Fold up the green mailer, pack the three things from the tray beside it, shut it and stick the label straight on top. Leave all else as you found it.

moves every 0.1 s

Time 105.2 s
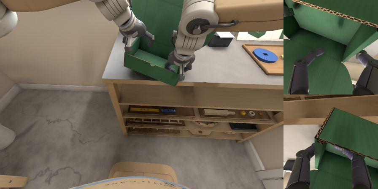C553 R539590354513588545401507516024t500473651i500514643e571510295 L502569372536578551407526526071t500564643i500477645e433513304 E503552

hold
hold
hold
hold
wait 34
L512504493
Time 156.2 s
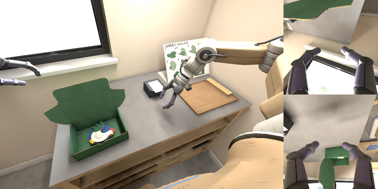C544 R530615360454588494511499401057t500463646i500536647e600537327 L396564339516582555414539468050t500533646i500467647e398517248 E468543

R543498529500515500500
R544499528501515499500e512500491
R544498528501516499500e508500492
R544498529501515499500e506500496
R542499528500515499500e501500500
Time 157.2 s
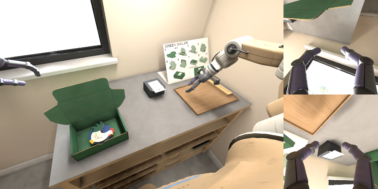C544 R572615390459588522452499412057t500463646i500536647e609539320 L396564339516582555414539468050t500533646i500467647e398517248 E468543

R526498516500519499500
R527498517500519499500
R528498519502518498500
R531498520503518496500
R534498522505517494500
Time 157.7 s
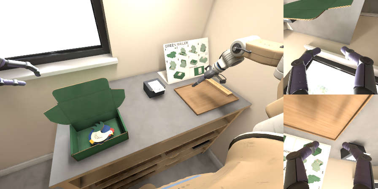C544 R589615401472589536425504434057t500463646i500536647e608540321 L396564339516582555414539468050t500533646i500467647e398517248 E468543

R535498523507514490500
R527498518506510491500
R513497508504505495500
hold
hold
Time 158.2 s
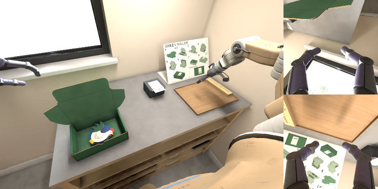C544 R599615408485588545419515444057t500463646i500536647e607540322 L396564339516582555414539468050t500533646i500467647e398517248 E468543

hold
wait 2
R498498497
R497498496
hold
hold
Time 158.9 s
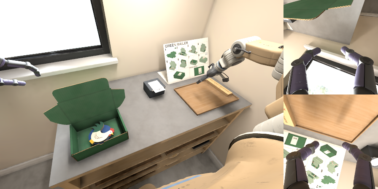C544 R598615408486588545419516444057t500463646i500536647e608540321 L396564339516582555414539468050t500533646i500467647e398517248 E468543

hold
B500497500
B498490500
B496479500
B495468500
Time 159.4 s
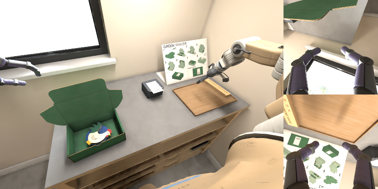C544 R599615408486588545419516444057t500463646i500536647e607540321 L397564339516582555414539468050t500533646i500467647e398517248 E468543

B494459500
B492453500
B491449500
B491448499
B492450499
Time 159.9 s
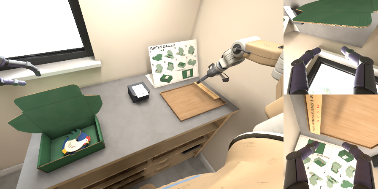C544 R598616408486588545419515444057t500463646i500536647e605540321 L396564339516582555414539468050t500533646i500467647e395517247 E468543

B493453500
B494461500
B495471500
B496481500
hold
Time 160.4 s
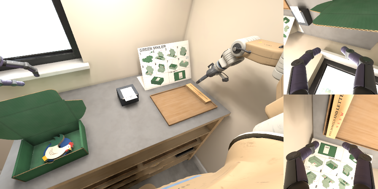C544 R597615407485588545419515444057t500463646i500536647e606540321 L395564338516582555414539467050t500533646i500467647e396517247 E468543

hold
hold
hold
hold
hold
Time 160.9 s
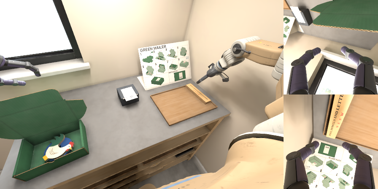C544 R598615408486588545419515444057t500463646i500536647e608540322 L396564339516582555414539468050t500533646i500467647e398517248 E468543

hold
hold
hold
hold
R502510498499504504500
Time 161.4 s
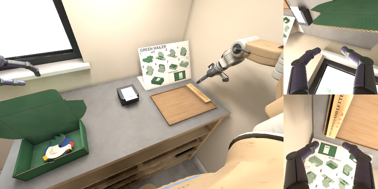C544 R598616408485588545418515445057t500463646i500536647e608540322 L396564339516582555414539468050t500533646i500467647e398517248 E468543

R503523498497508508500 L501499497
R503527499496510509500
R501524499496510509500
R500513498498506506500
hold
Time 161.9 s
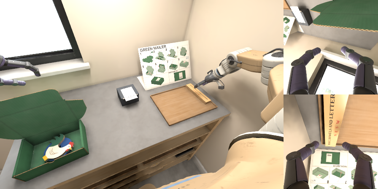C544 R599628408479588542410500456057t500463646i500536647e603545325 L396564339516582555414539468050t500533646i500467647e398517248 E468543

hold
hold
hold
hold
R500512494500501500500
R500525491500502500500
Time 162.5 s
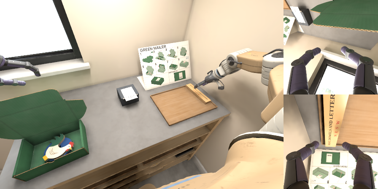C544 R599630407480588542410500457057t500463646i500536647e604546325 L396564339516582555414539468050t500533646i500467647e398517248 E468543

R500526493
R497521495500500500500
R491512494
R487505493
R490504493
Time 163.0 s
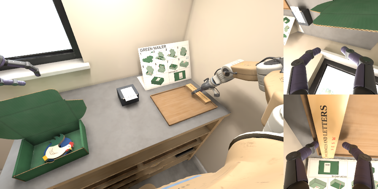C544 R596640405480588542409500458057t500463646i500536647e603551324 L396564339516582555414539468050t500533646i500467647e398517248 E468543

R494506495
R497505497
hold
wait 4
R500497498
hold
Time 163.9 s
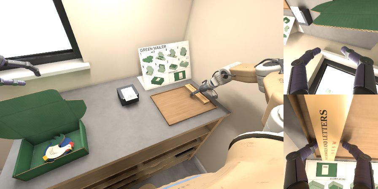C544 R595643404480588542409500458057t500463646i500536647e603552324 L396564339516582555414539468050t500533646i500467647e398517248 E468543

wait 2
Rt500505501i500495500
hold
Rt500505500i500495500
Rt500499500i500494500
Ri500494500
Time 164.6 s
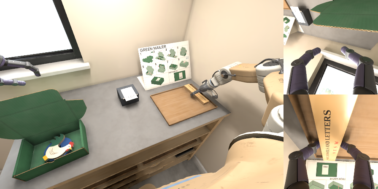C544 R595643404480588542409500458047t500467646i500531647e603552324 L396564339516582555414539468050t500533646i500467647e398517248 E468543

Rt500497500i500494500
Ri500494500
Ri500494500
Ri500494500
Rt500503500i500497499
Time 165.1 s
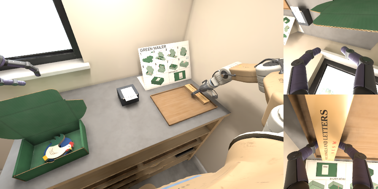C544 R595643404480588542409500458043t500464646i500523647e603552324 L396564339516582555414539468050t500533646i500467647e398517248 E468543

Rt500507499i500493498
Rt500510498i500489496
hold
Rt500509498i500487496
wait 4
R500490498
R500476498
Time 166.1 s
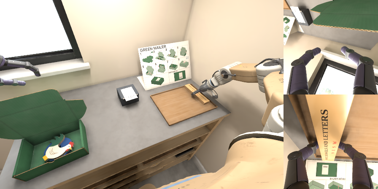C544 R595642404480588542409500458040t500466646i500523647e604551324 L396564339516582555414539468050t500533646i500467647e398517248 E468543

R499463498
R499458498
R499453498
R500450498
R500460498
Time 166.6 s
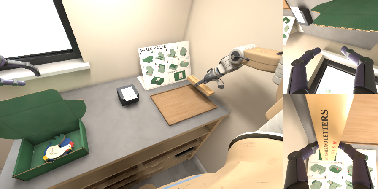C544 R595620404480588543409500458040t500466646i500523647e609543320 L396564339516582555414539468050t500533646i500467647e398517248 E468543

R499478498
hold
hold
hold
hold
